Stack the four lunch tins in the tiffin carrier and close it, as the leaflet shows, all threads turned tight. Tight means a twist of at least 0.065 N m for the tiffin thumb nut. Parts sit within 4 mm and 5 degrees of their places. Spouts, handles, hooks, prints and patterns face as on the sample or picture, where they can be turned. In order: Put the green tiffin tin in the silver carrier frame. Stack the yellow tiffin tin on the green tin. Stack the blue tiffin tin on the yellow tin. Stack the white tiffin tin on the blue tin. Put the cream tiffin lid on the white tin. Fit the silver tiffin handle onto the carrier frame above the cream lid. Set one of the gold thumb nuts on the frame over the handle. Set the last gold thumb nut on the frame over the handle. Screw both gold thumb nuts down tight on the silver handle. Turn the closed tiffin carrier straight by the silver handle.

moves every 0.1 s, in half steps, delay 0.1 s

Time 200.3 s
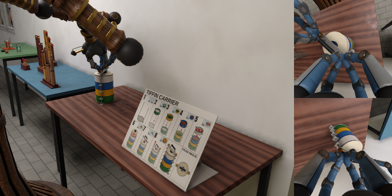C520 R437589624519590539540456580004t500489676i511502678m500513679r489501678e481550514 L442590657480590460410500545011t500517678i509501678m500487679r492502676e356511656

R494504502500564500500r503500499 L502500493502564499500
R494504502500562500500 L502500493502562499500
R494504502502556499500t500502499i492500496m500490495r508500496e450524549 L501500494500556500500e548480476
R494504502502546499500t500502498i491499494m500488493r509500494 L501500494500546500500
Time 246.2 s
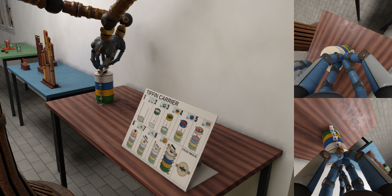C520 R436588624471590533440456567001t500490678i512501680m499511679r487500680e504460535 L442591656458590486469500595011t500517678i510500679m501487679r494501674e370504650

R499514498
R497510497500502500500
R495506497500508500500t500502499i491499495m501492495r510501495
R495506497500520500500t500506497i484499491m501485491r517500491e505524493
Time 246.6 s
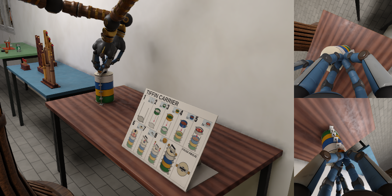C520 R436589624469590532438456565000t500491677i512502680m499511679r487500680e504461535 L442591656458590487469500595011t500517678i510500679m500487679r494501674e370504650

R495506497499534498500t500509495i479498488m501480488r522500487e513550479
R493506498499546498500t500509495e520580465 Le509504492
R493504498500554500500
R494504499502558499500
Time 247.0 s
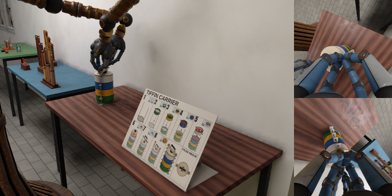C520 R436589624479590538458457580000t500492677i510502679m499510679r488500680e508474528 L442591656458590487469500595011t500517678i510500679m501487679r494501674e370504650

R496504501502562499500t500509495m501480488r522500487
R496504501502566499500e490588500
R494504502502566499500
R495504504502566499500
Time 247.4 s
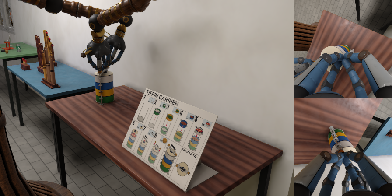C520 R436589624498590544497456590000t500492677i510501679m499510679r488500680e507492526 L442591656458590487469500595011t500517678i510500679m500487679r494501674e370504650

R495504504500566500500e471570534
R495504504502566499500
R497504505500564497500i480499488e463558546
R497504505500566497500
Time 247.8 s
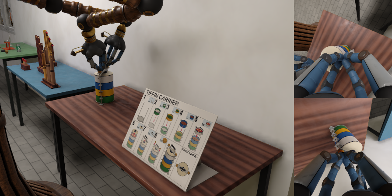C520 R436589624518590539539457581000t500492677i510501679m499510679r488500680e500505534 L442591656458590487469500595011t500517678i510500679m500487679r494501674e370504650

R497504505502566499500e456556547
R498504504502560499500
R498504504502550499500
R500504503502532499500
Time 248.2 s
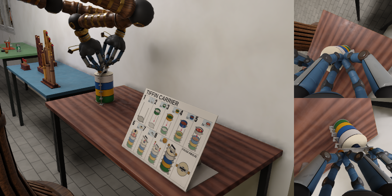C520 R436589624534590527571457556000t500492677i510501679m499510679r488500680e492516542 L442591656458590487469500595011t500517678i510500679m500487679r494501674e370504650

R501504502502514499500
hold
Ri481499489m501481489r521500488
Rt500507497i484499491m501484491r518500490
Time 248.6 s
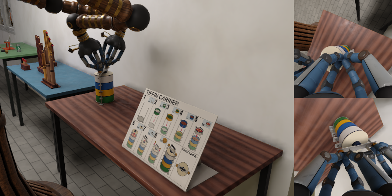C520 R436589624536590524576457549000t500492677i510502679m499510679r488500680e491517543 L442591656458590487469500595011t500517678i510500679m500487679r494501674e370504650

R501504502502504499500t500503499i490498495m501490495r512500494
R501504502502514499500t500502499i491498495m502491495r511500494e489506512
R500504503500528500500i490498495
R500504503500536500500t500503499m501490494r512500493
R500504503502534499500t500502499e478508526
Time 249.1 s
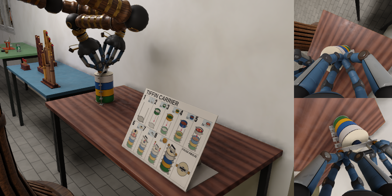C520 R436589624539590518582457539000t500492677i511502680m499510680r488500681e487520546 L442591656458590486469500595011t500517678i510500679m500487679r494501674e370504650

R498504501502522499500
R501504502502510499500t500502499
Rm501490495
hold
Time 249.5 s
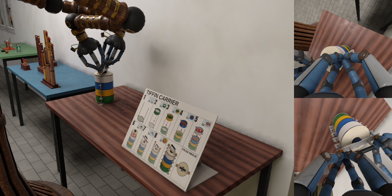C520 R436589624541590513586457528000t500492677i511502680m499511680r488500681e486520548 L442591656458590486469500595011t500517678i510500679m500487679r494501674e370504650

Rt500500501i492498496m501493496r509500495
R501502502m501493496e500496503
R501492502t500499500i493499496r508500496e504482507
R501484502502500499500m500493496e508472509
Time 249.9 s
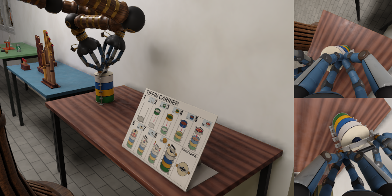C520 R436589624541590513586457528000t500491678i512501680m499511680r487500681e486518549 L442591657458590486469500595011t500517678i510500679m501487679r494501674e370504650

R500484500502494499500t500501499e511468507
R500492497500484500500e517464502
R502496496500458500500e532456482
R502498496500432500500i493499496e546466452
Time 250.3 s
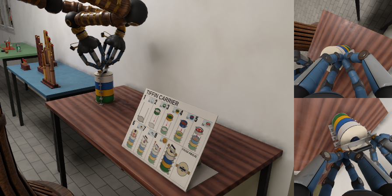C520 R436587625539590520580456541001t500490678i512501680m499511680r487500681e491509549 L442591657458590486469500595011t500517678i510500679m501487679r494501674e370504650

R502498493501412502500
R503498495501400502500t500501499m501494497e563438422
R505498496500400500500
R505498496498404501500e547418435
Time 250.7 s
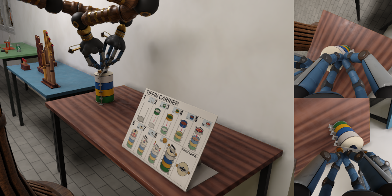C520 R436587624521590539541456580001t500490678i512501680m499510679r487499681e500501538 L442591656458590486469500595011t500517678i510500679m501487679r494501674e370504650

R503498497500410503500e535412451
R503498500500418503500
R503498500500426503500e511410491
R503498500500436503500i494500496
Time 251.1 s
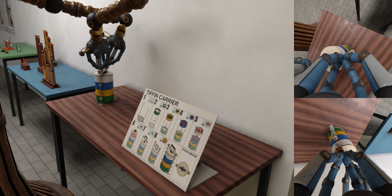C520 R436587624493590543484457589001t500490678i512501680m499510680r487499681e508483527 L442591656458590486469500595011t500517678i510500679m501487679r494501674e370504650

R501496502501446502500r507501496
R500496503500452500500
R500498503498456501500i493499497m501495497
R500502503498460501500t500501499
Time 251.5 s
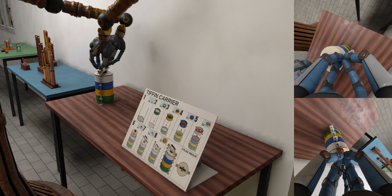C520 R436587624476590537450456575001t500490678i512501680m499510679r487499681e507466530 L442591656458590487469500595011t500517678i510500679m501487679r494501674e370504650

R500506503500466500500e485474528
R498512501500480500500m501495497
R497516500500494500500
R497512497500502500500i494500496
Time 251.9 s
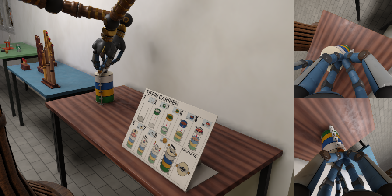C520 R436589625469590531437456564001t500490677i512501680m499511679r487500680e504460536 L442591656458590486469500595011t500517678i510500679m501487679r494501674e370504650

R496508495500508500500t500503499i491499495m501492495r510501494
R495506497499522498500t500507497i484499491m501485491r517500490e506526492
R495506497499536498500t500510495i480498488m501480488r522500487
R495506497500546500500i480498488e520578465 Le509502492
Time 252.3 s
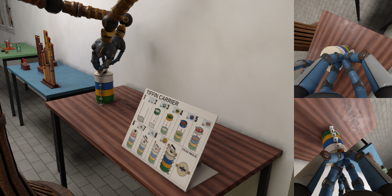C520 R436590624474590535447456573000t500492677i511502679m499510679r488500680e505464533 L442591656458590487469500595011t500517678i510500679m501487679r494501674e370504650

R495506497500552500500
R494506499500558500500
R496506501502564499500t500509495i480498488m501480488r522500487
R494504502502566499500e493592495
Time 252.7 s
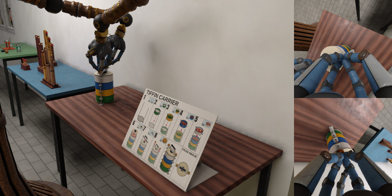C520 R436590624490590542481456588000t500492677i511501679m499510679r488500680e508483526 L442591656458590487469500595011t500517678i510500679m500487679r494501674e370504650

R495504504502566499500
R495506504500566497500
R495506504500566497500e472568536
R495506504502566499500
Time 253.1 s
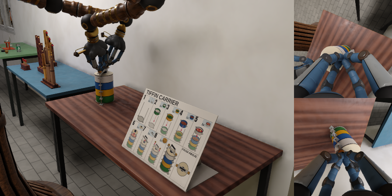C520 R436589624511590542524457587000t500492677i511501679m499510679r488500680e504499530 L442591656458590487469500595011t500517678i510500679m500487679r494501674e370504650

R497506505502566499500
R498506507502566499500e459558547
R499506506500566497500
R498506504500560497500
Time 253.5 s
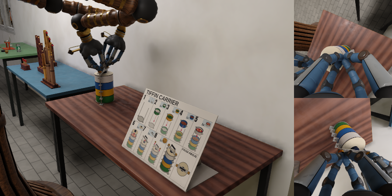C520 R436589624527590534558457569000t500492677i511501679m499510679r488500680e498508536 L442591656458590487469500595011t500517678i510500679m500487679r494501674e370504650

R500506503500550497500e464540535
R503506503502532499500
R503506503502514499500
hold
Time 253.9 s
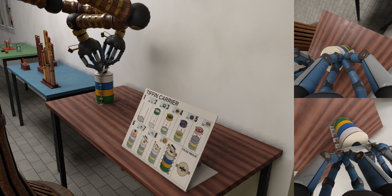C520 R435589624536590524575457550000t500492677i510501679m499510679r488500680e491516543 L442591656458590486469500595011t500517678i510500679m500487679r494501674e370504650

hold
hold
R504506502502516499500
R505506503502530499500
R503506503500536497500e475522520
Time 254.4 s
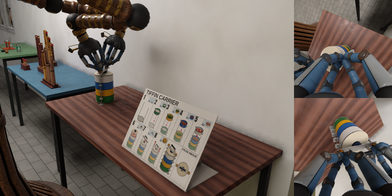C520 R436589624537590521579457544000t500492677i511501679m499510679r488500680e489519545 L442591656458590487469500595011t500517678i510500679m500487679r493501674e370504650

R503506503500534497500e479502528
R503506500502522499500
hold
hold
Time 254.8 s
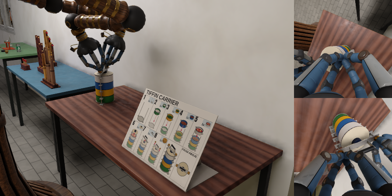C520 R436589624541590514585456529000t500492677i510501679m499510679r488500680e486519548 L442591657459590486469500595011t500517678i510500679m500487679r494501674e370504650

hold
R503506500499502498500
hold
hold
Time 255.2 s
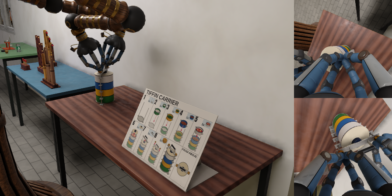C520 R436589624541590514585456529000t500492677i510501679m499510679r488500680e486519549 L442591657458590486469500595011t500517678i510500679m500487679r493501674e370504650

hold
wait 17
R504496499e505484506 L496494495
R504488499t500505496i486499491m501486491r516500489e509470511 L496484495t500499500i500499498m500502498r494497503
R503484500t500494499i500499496m501501496r501500495e509472508 L497482497t500504501i508499500m500495500r487498504
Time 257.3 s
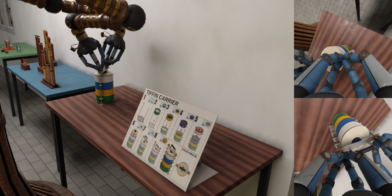C520 R436589624542590514585456529000t500492677i511501679m499510679r488500680e487515550 L442590656458590486469500595011t500516678i510500678m500486679r491500676e370504651

R499486498500500500500t500485501i512499499m501513499r489500498e506474508 L499482498502500499500t500508501i515499501m500489500r483498503
R499490498497494505500t500484502i514499500m501516500r487501499e510478500 L497488497505494493500t500508501i515499502m500489501r486499502
R500494500492488512500m501513502r489501501 L496494498510486490500
R500496500489484515500m500507502 L493498498510484487500t500502500i505500500
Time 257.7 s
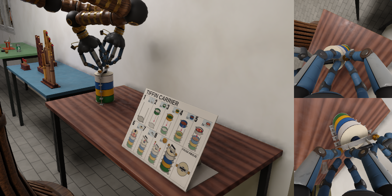C520 R436587624539591513585459532024t500477678i521500678m500521677r479500678e488511550 L442587656462591488466498594028t500524679i523499679m500477679r476499678e368502652

R502500499489484515500 L496498498511484485500r499501500
R500500500489484515500 L496498498511482485500r500501500
R502498499489482515500 L495498497509482485500i500501500r501501500
R502498499491482515500 L494498499509482485500
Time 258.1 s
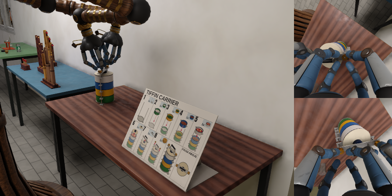C520 R436587624525596508584474548031t500475678i525500679m500525679r475500679e492510546 L442587656475596492452495587031t500525679i526500679m500475679r474499679e356504659

R502498499491484515500 L496498498509482485500
R502500499491484515500e510492490 L496498498509484485500
R500500500491482515500 L496498498507484484500e466508512
R500498500491482515500 L496498498507482484500
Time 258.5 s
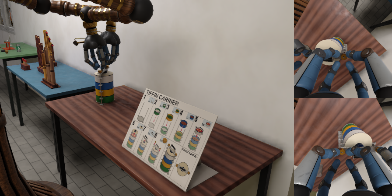C520 R436587624514599504579487560031t500475678i525500679m500525679r475500679e495508543 L442587656487599496440495580031t500525679i526500679m500475679r474500679e347506662

R502498499493482516500 L495498497506482485500
R502500499494482515500 L495498497506482485500
R502500499494484515500e499526483 L496500498506482485500
R499506498498490510500 L497506497502490490500
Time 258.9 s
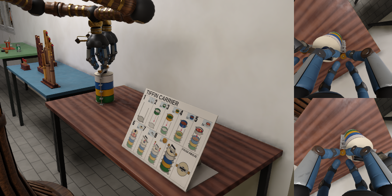C520 R436587625503600501572497570031t500475678i525500679m500525679r475500679e496509540 L441587656497600499430499572031t500525679i526500679m500475679r475500679e340508664

R499514498 L499514498
R500518497500500500500 L500516500
R500518497 L499518498
R499516498 L496516498
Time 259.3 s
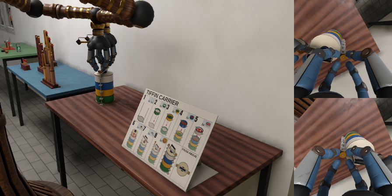C520 R436590624500600500570500572031t500475678i525500679m500525679r475500679e495513538 L442590656500600500428500570031t500525679i526500679m500475679r475500679e337510664

R499514498 L496514498e506502498
L499508498
hold
R499500498
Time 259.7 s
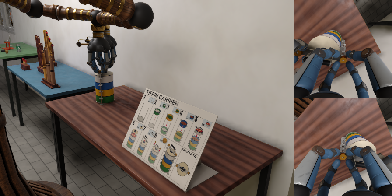C520 R436593624500600500570500572031t500475678i525500679m500525679r475500679e494515538 L441593656500600500429500570031t500525679i526501679m500475679r475500679e338511664

Li499499500
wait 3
L500498497
hold
hold
Li499498500
hold
Rt500505500i495500500m500496500r504500500 Lt500495500i499499500m500506500r505500500
Rt500509500
